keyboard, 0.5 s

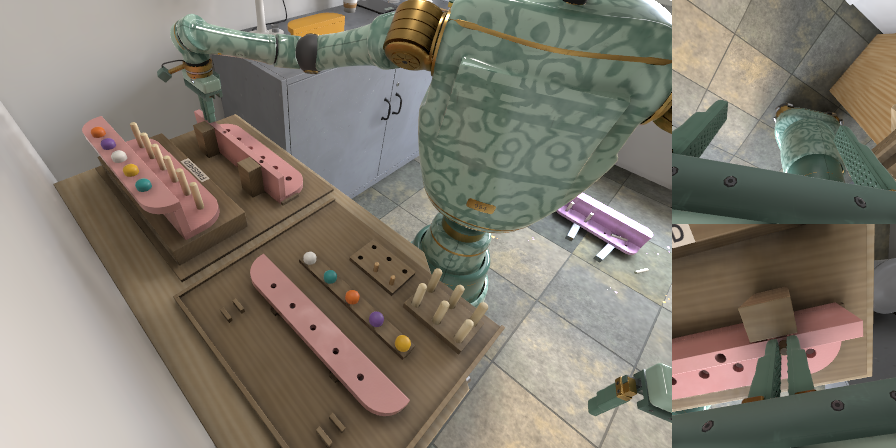R -328 526 875, -2 100 0, -70 -1 72, 8. L 454 527 120, 0 100 0, -91 0 42, 110. Base. Camera 638, 3 74 68, 100 -5 0

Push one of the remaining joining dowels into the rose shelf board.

R> a1 r7 z15
